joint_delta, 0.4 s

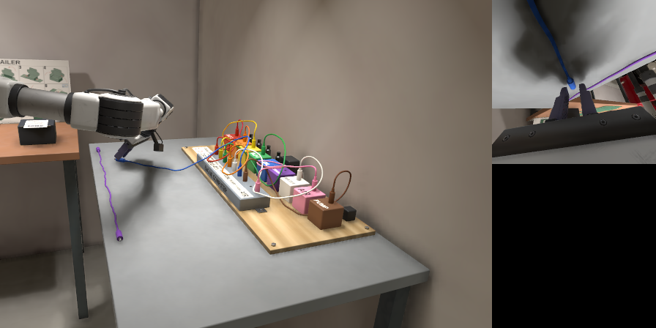R joints 6 85 -98 98 -57 71 101, 482 398 28, -61 20 -77, -31 -95 0, 21. Torso joints 629. Base. Camera 839 -816 443, 4 94 -33, 100 -2 6

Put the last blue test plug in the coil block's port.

R498491489495491493493500
